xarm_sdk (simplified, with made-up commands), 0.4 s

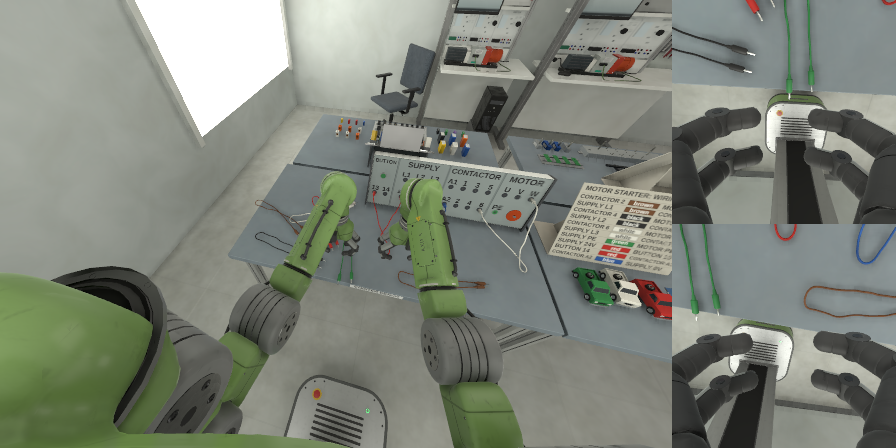R 525 -75 1045, 0 0 -100, 21 -98 0, 46, tips 18 -31 130, 18 31 131, -18 31 131, -18 -31 131. L 497 117 1045, 0 0 -100, 3 -100 0, 35, tips 18 26 131, 18 -26 130, -18 -26 130, -18 26 131. Base. Head 14 50. Camera 109 20 1652, 62 16 -77, 25 -97 0
right.set_servo_cartesian([524.8, -75.5, 1044.8, 179.9, -0.1, 12.3])
right.set_gripper_position(310)
right.move_thumb(18.4, -31.1, 130.2)
right.move_index(18.4, 30.8, 130.6)
right.move_middle(-18.4, 30.7, 130.5)
right.move_ring(-18.4, -30.8, 130.7)
left.set_servo_cartesian([497.1, 116.5, 1044.6, -179.9, 0.2, 1.9])
left.set_gripper_position(239)
left.move_thumb(18.4, 25.7, 130.6)
left.move_index(18.4, -25.7, 130.3)
left.move_middle(-18.4, -25.7, 130.4)
left.move_ring(-18.4, 25.7, 130.7)
base.move(0.0, 0.0, 0.0)
head.move(14.5, 50.2)

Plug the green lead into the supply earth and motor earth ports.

right.set_servo_cartesian([520.2, -78.4, 972.5, 180.0, 0.0, 12.3])
right.set_gripper_position(313)
right.move_index(18.4, 31.2, 130.9)
right.move_middle(-18.4, 30.8, 130.4)
right.move_ring(-18.4, -31.3, 130.6)
left.set_servo_cartesian([491.5, 114.3, 953.0, -180.2, -0.1, 2.0])
left.set_gripper_position(441)
left.move_thumb(18.4, 41.3, 143.5)
left.move_index(18.4, -41.5, 143.6)
left.move_middle(-18.4, -42.5, 143.7)
left.move_ring(-18.4, 42.1, 143.8)
base.move(0.1, 0.2, 0.0)
